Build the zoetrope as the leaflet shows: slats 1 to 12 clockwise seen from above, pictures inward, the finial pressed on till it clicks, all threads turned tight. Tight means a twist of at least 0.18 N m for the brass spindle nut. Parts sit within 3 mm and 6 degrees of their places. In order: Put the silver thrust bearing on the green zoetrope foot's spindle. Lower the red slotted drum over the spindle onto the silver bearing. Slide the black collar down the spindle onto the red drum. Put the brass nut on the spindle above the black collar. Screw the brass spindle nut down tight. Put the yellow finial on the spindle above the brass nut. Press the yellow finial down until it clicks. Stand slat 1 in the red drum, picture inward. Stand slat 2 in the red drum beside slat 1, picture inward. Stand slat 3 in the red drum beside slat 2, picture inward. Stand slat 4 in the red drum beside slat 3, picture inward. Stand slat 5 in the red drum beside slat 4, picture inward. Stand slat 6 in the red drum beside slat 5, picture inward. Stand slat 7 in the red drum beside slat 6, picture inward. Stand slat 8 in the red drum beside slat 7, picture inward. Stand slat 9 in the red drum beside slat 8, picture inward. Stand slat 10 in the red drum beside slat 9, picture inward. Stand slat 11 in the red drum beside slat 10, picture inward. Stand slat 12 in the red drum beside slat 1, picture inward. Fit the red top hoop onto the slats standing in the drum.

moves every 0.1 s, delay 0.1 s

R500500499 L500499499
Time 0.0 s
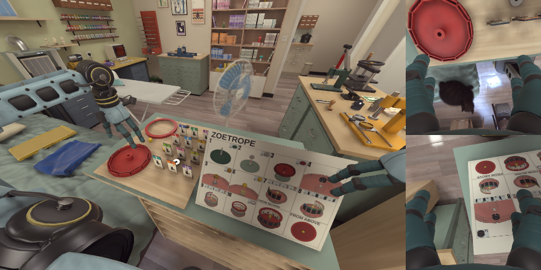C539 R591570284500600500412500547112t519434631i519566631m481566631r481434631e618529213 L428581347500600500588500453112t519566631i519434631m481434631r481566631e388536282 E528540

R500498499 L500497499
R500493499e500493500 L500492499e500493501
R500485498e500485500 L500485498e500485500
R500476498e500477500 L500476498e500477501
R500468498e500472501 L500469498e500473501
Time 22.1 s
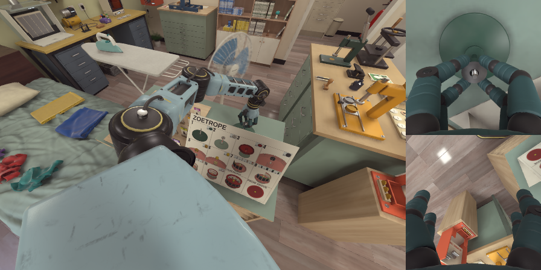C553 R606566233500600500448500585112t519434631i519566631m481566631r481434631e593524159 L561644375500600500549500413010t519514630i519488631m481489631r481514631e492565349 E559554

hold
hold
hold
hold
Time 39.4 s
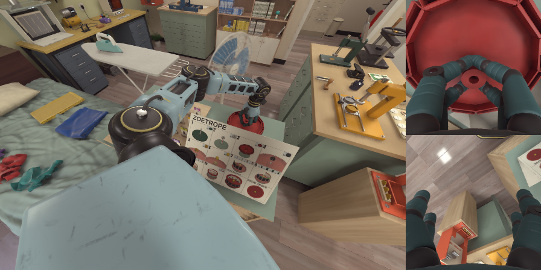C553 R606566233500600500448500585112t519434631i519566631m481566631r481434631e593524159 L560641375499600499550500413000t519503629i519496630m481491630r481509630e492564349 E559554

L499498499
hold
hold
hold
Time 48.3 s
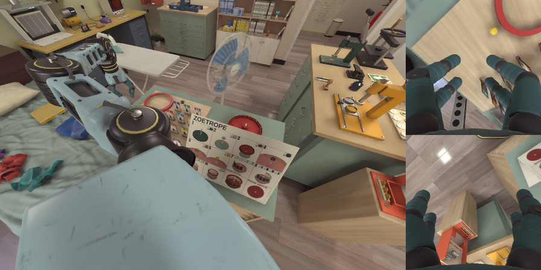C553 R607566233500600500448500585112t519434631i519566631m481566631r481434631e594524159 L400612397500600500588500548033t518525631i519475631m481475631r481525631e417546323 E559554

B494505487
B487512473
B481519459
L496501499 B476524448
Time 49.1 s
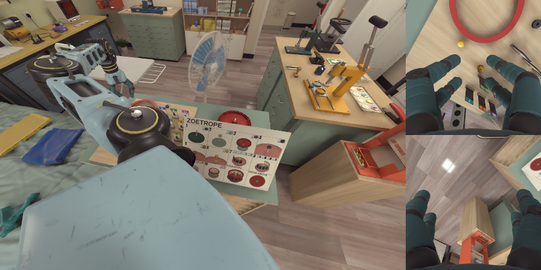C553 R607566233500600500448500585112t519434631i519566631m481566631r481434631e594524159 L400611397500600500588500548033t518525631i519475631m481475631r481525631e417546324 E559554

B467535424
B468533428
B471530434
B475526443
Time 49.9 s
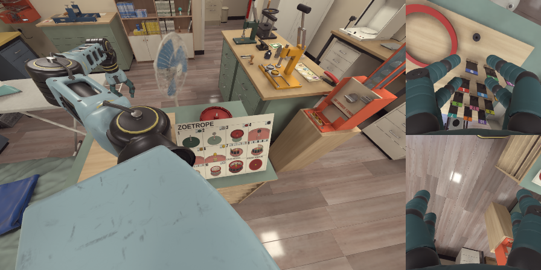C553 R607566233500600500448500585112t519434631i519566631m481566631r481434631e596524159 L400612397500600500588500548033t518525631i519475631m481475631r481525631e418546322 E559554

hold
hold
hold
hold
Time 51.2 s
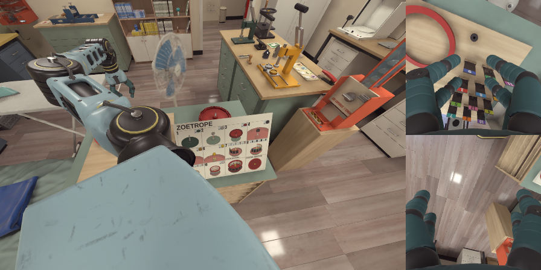C553 R607566233500600500448500585112t519434631i519566631m481566631r481434631e594524159 L400612397500600500588500548033t518525631i519475631m481475631r481525631e417546323 E559554

R500522498e500521500 L500520498e500521500
R500530498e500528500 L500529498e500528501
R500535499e501532500 L499535499e501532501
R500533499e501531500 L499533499e501531501
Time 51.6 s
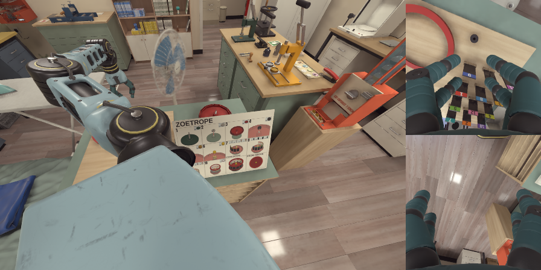C553 R607567233500600500448500585112t519434631i519566631m481566631r481434631e594523159 L400612397500600500588500548033t518525631i519475631m481475631r481525631e417545323 E559554

R500530499e500529500 L500530499e500529501
R500529498e500529500 L500528499e500529500
R499529498e500529500 L500528498e500529500
R499527498e500529500 L500526498e500529500
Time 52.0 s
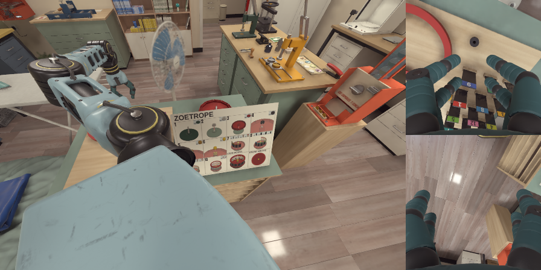C553 R607568233500600500448500585112t519434631i519566631m481566631r481434631e594523159 L400613397500600500588500548033t518525631i519475631m481475631r481525631e417545323 E559554

R499522498e499526501 L500521499e500527499
hold
hold
L499501498
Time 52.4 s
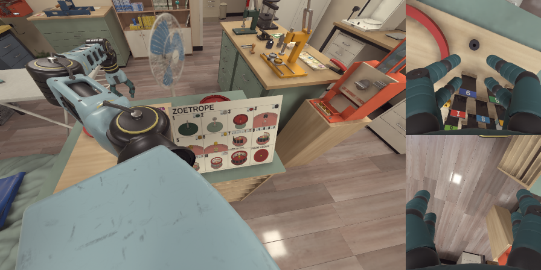C553 R607566233500600500448500585112t519434631i519566631m481566631r481434631e594524159 L400612397500600500588500548033t518525631i519475631m481475631r481525631e417546323 E559554

hold
hold
hold
R500500499 L500509500
L500520501
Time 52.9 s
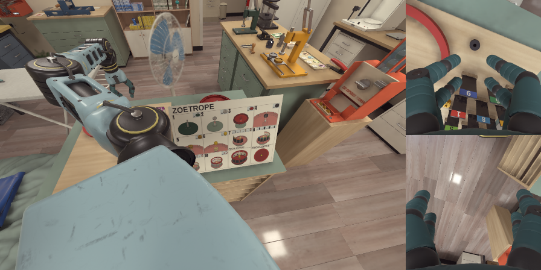C553 R607566233500600500448500585112t519434631i519566631m481566631r481434631e594524159 L400612397500600500588500548033t518525631i519475631m481475631r481525631e417546323 E559554

L499537503
L499549504
L499555505
L499552504
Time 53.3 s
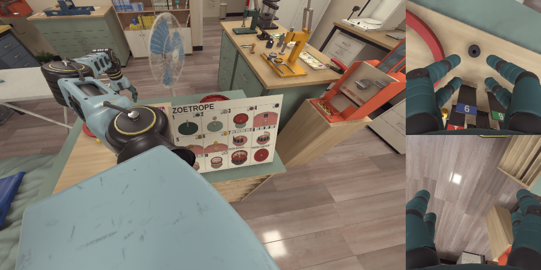C553 R607566233500600500448500585112t519434631i519566631m481566631r481434631e594524159 L400625399501600500588500548033t518525631i519475631m481475631r481525631e420551328 E559554

L499541503501499501500
L499529502
L499516501
hold
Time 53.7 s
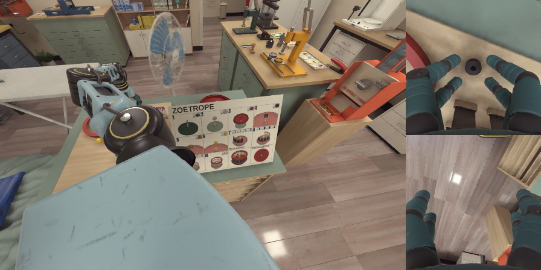C553 R607566233500600500448500585112t519434631i519566631m481566631r481434631e594524159 L400636399500600500587500549033t518525631i519475631m481475631r481525631e424556331 E559554

hold
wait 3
L500500498
L500501498
L500503498
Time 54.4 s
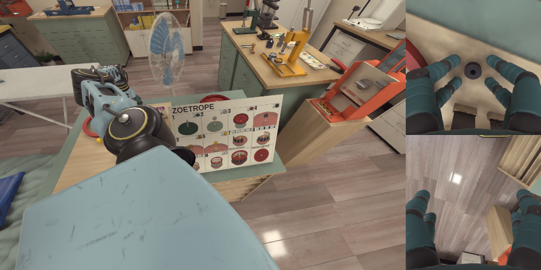C553 R607566233500600500448500585112t519434631i519566631m481566631r481434631e594524159 L399637400500600500587500549033t518525631i519475631m481475631r481525631e425557332 E559554

L500503498
L500499499
hold
hold
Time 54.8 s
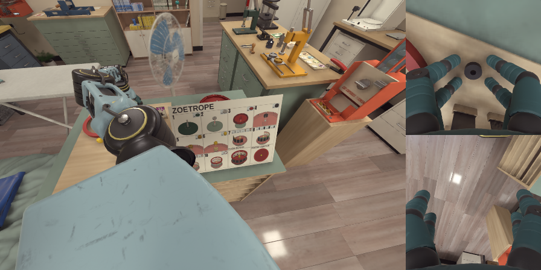C553 R607566233500600500448500585112t519434631i519566631m481566631r481434631e594524159 L399638400500600500587500549033t518525631i519475631m481475631r481525631e425557332 E559554

hold
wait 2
Lt500499500i500501500m500501500r500499500
L499500498t500495500i500505500m500505500r500495500
L500501498
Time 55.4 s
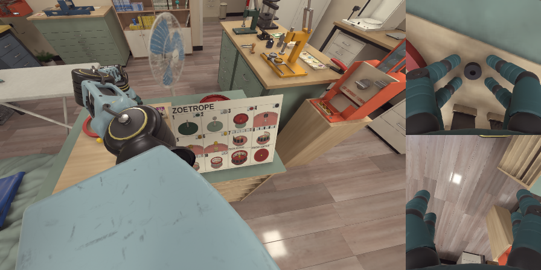C553 R607566233500600500448500585112t519434631i519566631m481566631r481434631e594524159 L400638400500600500587500549032t518524631i519476631m481476631r481525631e425557332 E559554

Lt500495500i500505500m500505500r500495500
Lt500494500i500505500m500505500r500495500
Li500505500m500505500r500495500
L499501499t500494500i500505500m500505500r500495500
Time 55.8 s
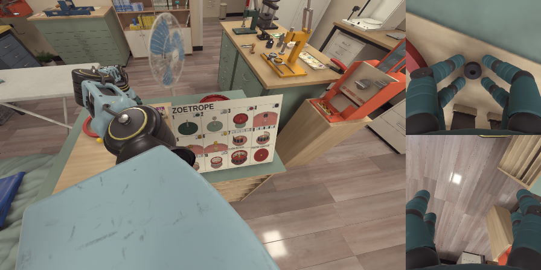C553 R607566233500600500448500585112t519434631i519566631m481566631r481434631e594524159 L399638400500600500587500549020t518518631i519482631m481481631r481519631e425557332 E559554

Lt500494500i500505500m500505500r500495500
Lt500494500i500505500m500505500r500495500
Lt500494500i500505500m500505500r500495500
Lt500494500i500505500m500505500r500495500
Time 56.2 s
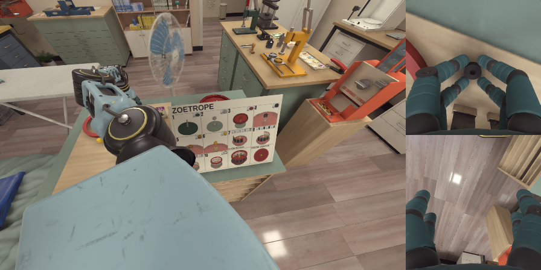C553 R607566233500600500448500585112t519434631i519566631m481566631r481434631e594524159 L399638400500600501587500549008t518512631i519487631m481487631r481513631e425557332 E559554

Lt500494500i500505500m500505500r500495500
Lt500495500i500505500m500505500r500495500
Li500505500m500505500r500495500
Lt500498499i500502499m500502499r500498499
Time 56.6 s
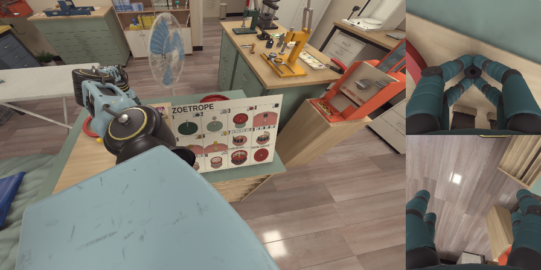C553 R607566233500600500448500585112t519434631i519566631m481566631r481434631e594524159 L399638400500600501587500549000t518506632i519492631m481492631r481507631e425557332 E559554

Lt500494497i500508496m500507497r500494497
Lt500492497i500510496m500509496r500491496
hold
hold
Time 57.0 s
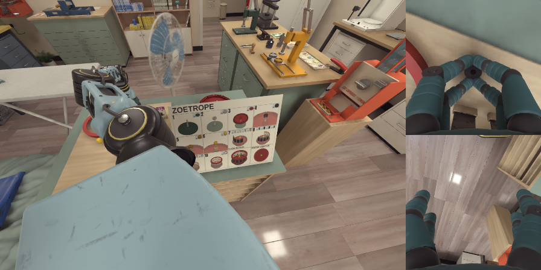C553 R607566233500600500448500585112t519434631i519566631m481566631r481434631e594524159 L399638400500600501587500549000t518505631i519493631m481494631r481506631e425557332 E559554

Li500509496
hold
L500500499
L500490498
L500480498
L499471499
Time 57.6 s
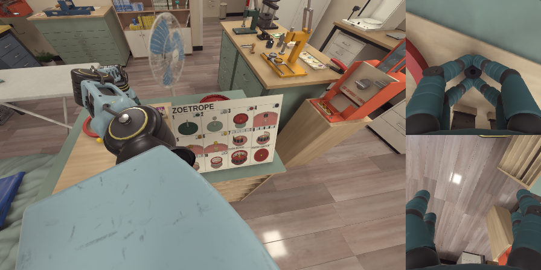C553 R607566233500600500448500585112t519434631i519566631m481566631r481434631e594524159 L400636400500600500587500549000t518505631i519493631m481494631r481506631e424556331 E559554

L499468499
L500475499
hold
hold
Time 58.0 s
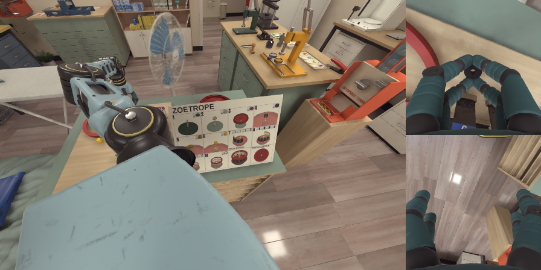C553 R607566233500600500448500585112t519434631i519566631m481566631r481434631e594524159 L399628400500600500587500549000t518505631i519493631m481494631r481506631e422552330 E559554

hold
hold
hold
L511497498500503500500
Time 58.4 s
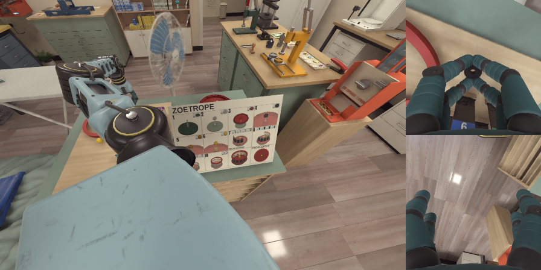C553 R607566233500600500448500585112t519434631i519566631m481566631r481434631e594524159 L399628400500600500587500549000t518505631i519493631m481494631r481506631e422552329 E559554

L524495497500507500500
L543492497500513500500
L557490496500517500500e491489489
L568488496500520499500e494490492
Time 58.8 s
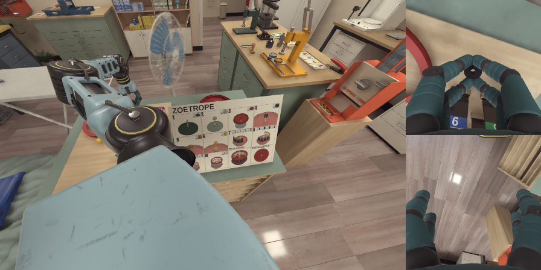C553 R607566233500600500448500585112t519434631i519566631m481566631r481434631e594524159 L407627399499600500591500542000t518505631i519493631m481494631r481506631e420550327 E559554

L574487496500522499500e497494496
L577486496500523499500
L577486496500523499500
L577487496500523499500
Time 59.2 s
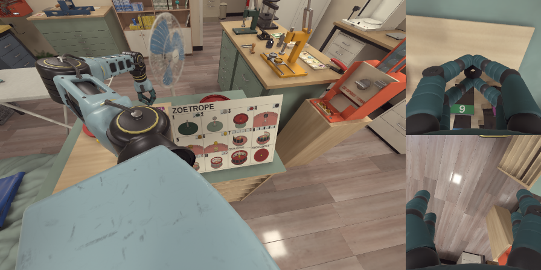C553 R607566233500600500448500585112t519434631i519566631m481566631r481434631e594524159 L429623399499600500598500520000t518505631i519493631m481494631r481506631e419547325 E559554

L577487496499523499500
L578487496499523499500
L577487496500523499500
L577487496500523499500e521505522
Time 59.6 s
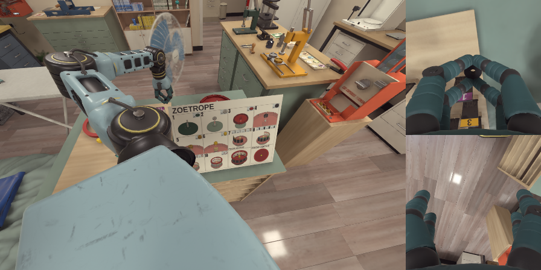C553 R607566233500600500448500585112t519434631i519566631m481566631r481434631e594524159 L453619398500600500600500496000t518505631i519493631m481494631r481506631e422546329 E559554

L577487495500523500500e525509525
L577487495500523500500
L577486496500523500500
L577486496500523499500
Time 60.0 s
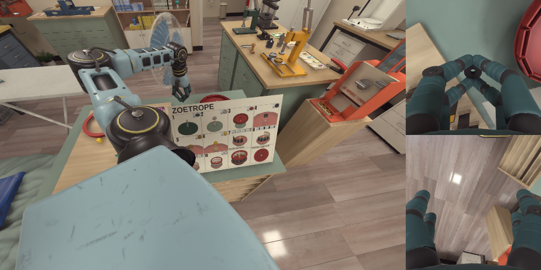C553 R607566233500600500448500585112t519434631i519566631m481566631r481434631e594524159 L477615397499600500596500472000t518505631i519493631m481494631r481506631e429548337 E559554

L577486496500523499500
L576486496500522499500
L575487496500522499500
L566491496500520500500
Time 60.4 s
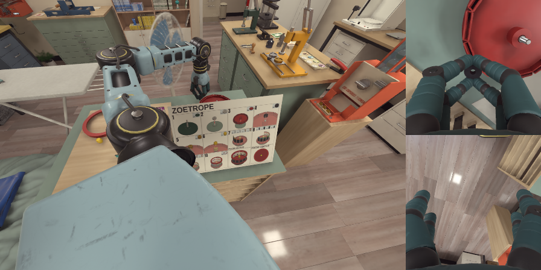C553 R606566233500600500448500585112t519434631i519566631m481566631r481434631e594524159 L500612396500600500586500450000t518505631i519493631m481494631r481506631e441550345 E559554

L556496496500517500500
L539505496501512500500
L524511497501507499500
L511511498
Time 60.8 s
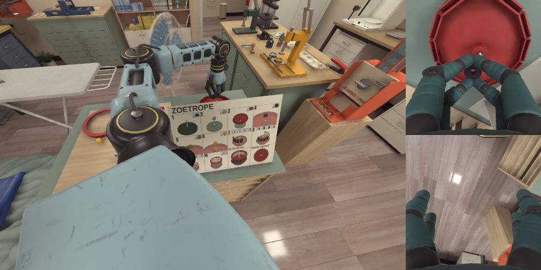C553 R606566233500600500448500585112t519434631i519566631m481566631r481434631e593524159 L517611396499600499576500435000t518505631i519493631m481494631r481506631e454551350 E559554

L504508499
hold
hold
hold
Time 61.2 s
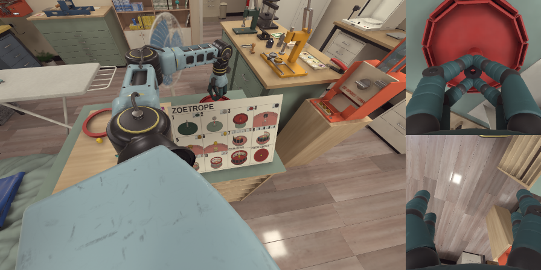C553 R606566233500600500448500585112t519434631i519566631m481566631r481434631e594524159 L519614396500600500575500434000t518505631i519493631m481494631r481506631e456552351 E559554

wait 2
L500501497
L501502496
L502504496
L501505497
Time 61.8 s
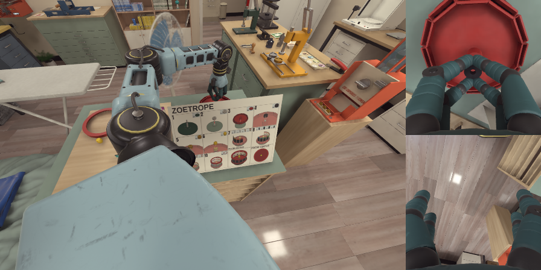C553 R606566233500600500448500585112t519434631i519566631m481566631r481434631e593524159 L519614395500600500575500434000t518505631i519493631m481494631r481506631e456552351 E559554

L500506498
L499507498
L499507499
L500507499
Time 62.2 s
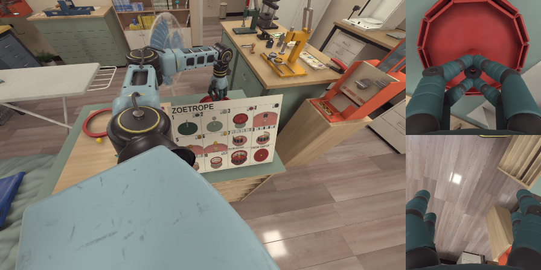C553 R606566233500600500448500585112t519434631i519566631m481566631r481434631e593524159 L519616395500600500575500434000t518505631i519493631m481494631r481506631e457553351 E559554

L500506499
L500506498
L499506498
L499507499
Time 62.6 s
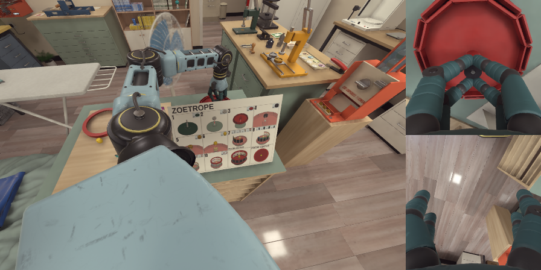C553 R606566233500600500448500585112t519434631i519566631m481566631r481434631e593524159 L519618395500600500575500434000t518505631i519493631m481494631r481506631e457553351 E559554

L499507499
L500506499
L500504499t500494497i500508496m500506497r500494497
Lt500495498i500507497m500505498r500495498
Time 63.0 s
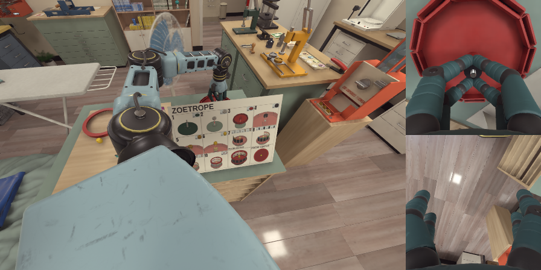C553 R606566233500600500448500585112t519434631i519566631m481566631r481434631e593524159 L519621395500600500575500434000t518505631i519493631m481494631r481506631e457554351 E559554

L500499499i500508496m500507497r500494497
hold
hold
hold
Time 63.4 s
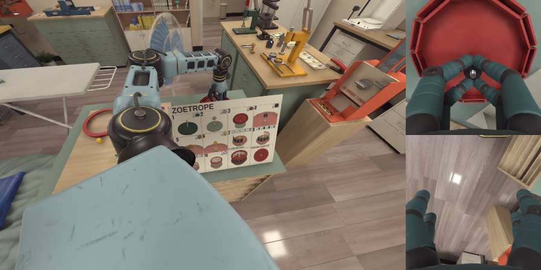C553 R606566233500600500448500585112t519434631i519566631m481566631r481434631e594524159 L519621395500600500575500434000t518505631i519493631m481493631r481506631e457554351 E559554

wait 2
Li500508497m500506498
Lt500501499i500502498m500500499r500500499
Lt500509500i500493500m500492500r500508500
Lt500514500i500488500m500488500r500513501
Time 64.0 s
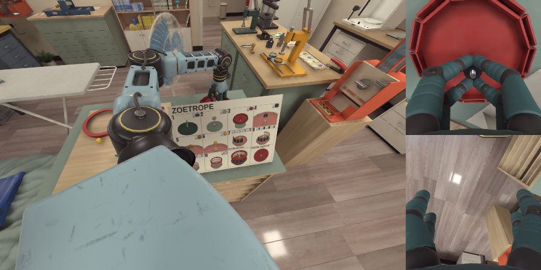C553 R606566233500600500448500585112t519434631i519566631m481566631r481434631e593524159 L519621395500600500575500434000t518505631i519493631m481493631r481506631e457554351 E559554

hold
hold
Lr500503500
hold
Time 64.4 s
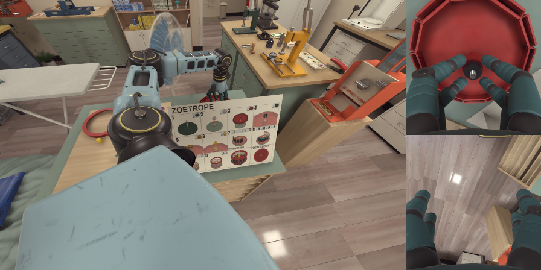C553 R606566233500600500448500585112t519434631i519566631m481566631r481434631e593524159 L519621395500600500575500434020t518519631i519482631m481482631r481518631e457554351 E559554

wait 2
L499487499
L498476498t500505500i500495500m500494500r500506500
L495465498500499500500t500507500i500493500m500493500r500507500
L489461498500497500500
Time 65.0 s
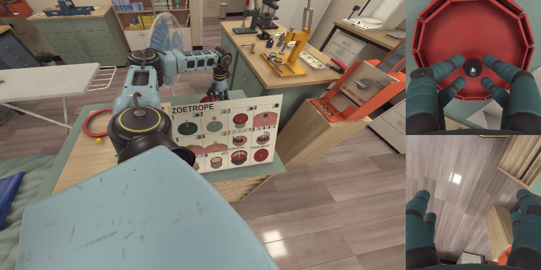C553 R606566233500600500448500585112t519434631i519566631m481566631r481434631e593524158 L519618395500600500575500434024t518520631i519480631m481480631r481520631e457553351 E559554

L477468497500493500500
L463479496500489500500
L447492494500484501500m500499500
L435500493499480501500
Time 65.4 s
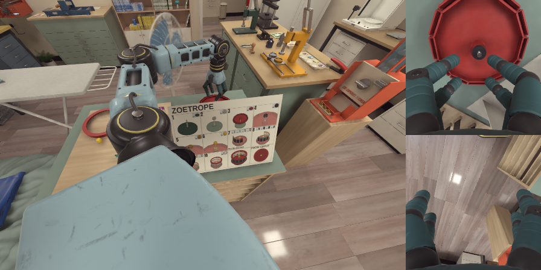C553 R606566233500600500448500585112t519434631i519566631m481566631r481434631e593524159 L514609394501600500579500438036t518526631i519474631m481475631r481526631e451551349 E559554

L427504492499478501500
L424505492499477500500
L423506492500477500500e453491467
L424506492500477500500
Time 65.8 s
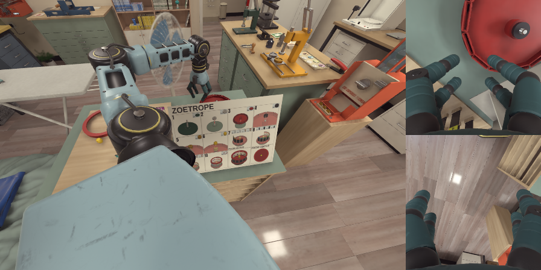C553 R606566233500600500448500585112t519434631i519566631m481566631r481434631e594524159 L491609392500600500591500459036t518526631i519474631m481474631r481526631e432547339 E559554

L427506492500478500500
L433508492499479500500
L447514493499484501500
L462522495499488501500
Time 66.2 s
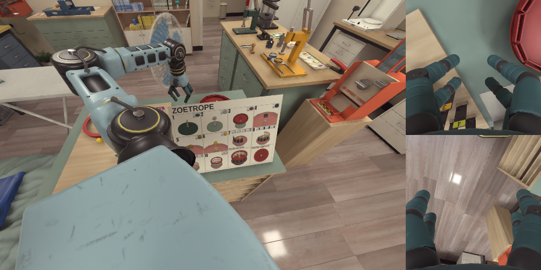C553 R607566233500600500448500585112t519434631i519566631m481566631r481434631e594524159 L471611391501600500598499479036t518526631i519474631m481474631r481526631e423545331 E559554

L478527497
L489528498
L496521498
hold
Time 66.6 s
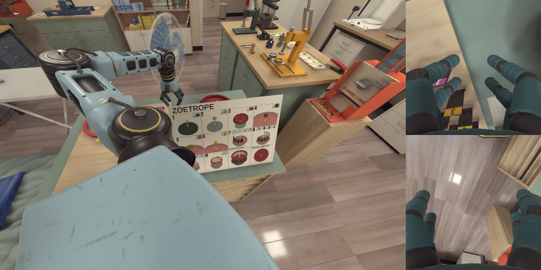C553 R607566233500600500448500585112t519434631i519566631m481566631r481434631e594524159 L462619390500600499599500489036t518526631i519474631m481474631r481526631e421544328 E559554

L499504498501500500500
Le498504498
hold
hold
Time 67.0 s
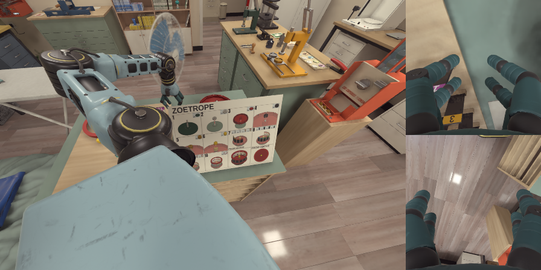C553 R607566233500600500448500585112t519434631i519566631m481566631r481434631e594524159 L461622390500600500599500490036t518526631i519474631m481474631r481526631e421545328 E559554

hold
hold
L500498499
R500494498e500495500 L500494499e501494501
R500486498e500486500 L500485499e501486501
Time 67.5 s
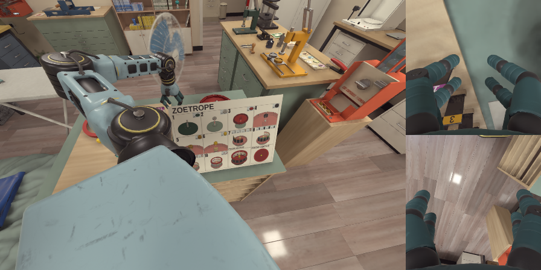C553 R607566233500600500448500585112t519434631i519566631m481566631r481434631e594524159 L461622390500600500599500490036t518526631i519474631m481474631r481526631e421545328 E559554

R500477498e500477500 L500476499e501477501
R499471499e500472501 L500471499e500472501
R499471499e500471501 L500471498e501471501
R499477499e500477501 L500477498e501476501
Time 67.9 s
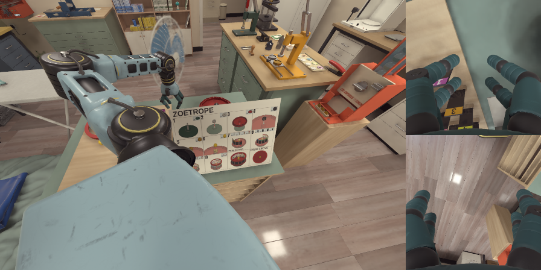C553 R607566233500600500448500585112t519434631i519566631m481566631r481434631e594524159 L461622390500600500599500490036t518526631i519474631m481474631r481526631e421545328 E559554

hold
L500493499
hold
hold
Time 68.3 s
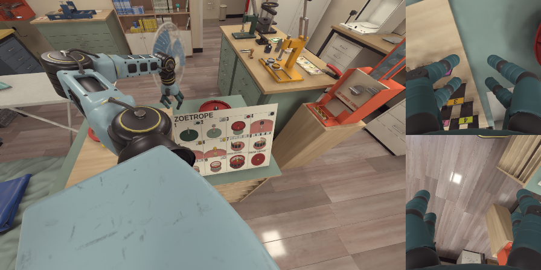C553 R607566233500600500448500585112t519434631i519566631m481566631r481434631e594524159 L461622390500600500599500490036t518526631i519474631m481474631r481526631e421545328 E559554

hold
hold
B501499505
B505496514
B509492527
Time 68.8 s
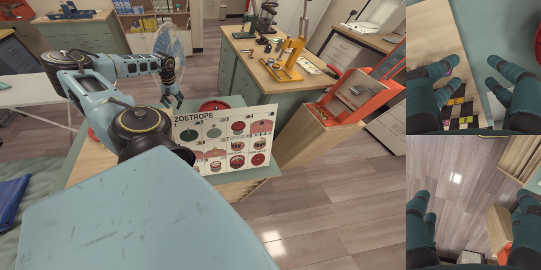C553 R607566233500600500448500585112t519434631i519566631m481566631r481434631e594523159 L461622390500600500599500490036t518526631i519474631m481474631r481526631e421545328 E559554

B513488539
B516485551
B520483560
B522481568
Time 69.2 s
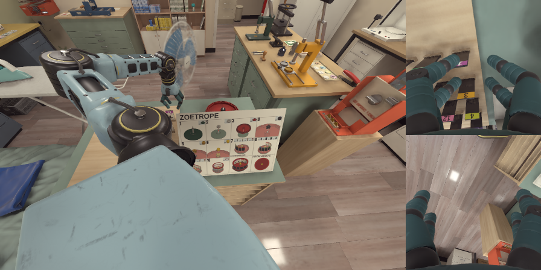C553 R607566233500600500448500585112t519434631i519566631m481566631r481434631e594524159 L462622390500600500599500489036t518526631i519474631m481474631r481526631e421545328 E559554

B525479574
B526478579
B527477581
B527477581
